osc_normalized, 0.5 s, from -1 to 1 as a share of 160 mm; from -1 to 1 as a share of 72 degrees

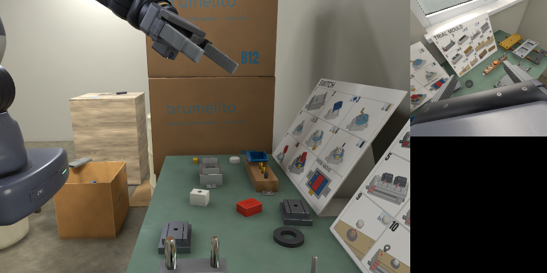R 531 -129 328, 66 -54 -51, -54 -82 18, 110. Base. Camera 495 -627 329, 4 97 -25, 100 -4 -1

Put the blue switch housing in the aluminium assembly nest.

[0.463, 0.520, -0.233, -0.029, 0.054, 0.414, -1.00, 0.000, 0.000, 0.000]
